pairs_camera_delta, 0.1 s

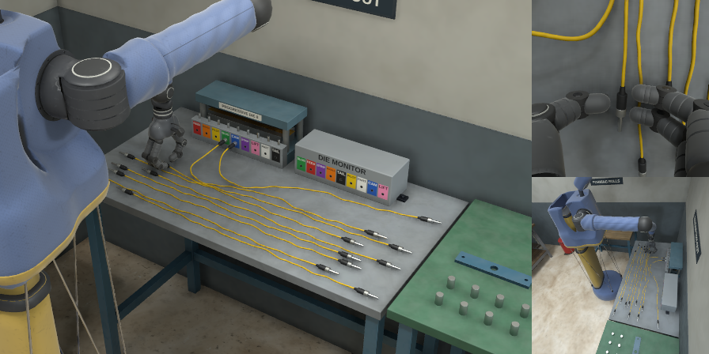R -321 -44 2637, 0 84 54, -68 40 -62, 24, tips 0 -24 159, 15 23 160, -15 22 160. Base. Camera 1414, 0 -84 -55

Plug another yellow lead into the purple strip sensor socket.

position x=+2 y=+7 z=+6 rotation rx=-0.1 ry=-0.2 rz=-0.3 grip=-6 thumb thumb_x=+0 thumb_y=+3 thumb_z=+0 index index_x=+0 index_y=-4 index_z=+0 middle middle_x=+0 middle_y=-3 middle_z=+0
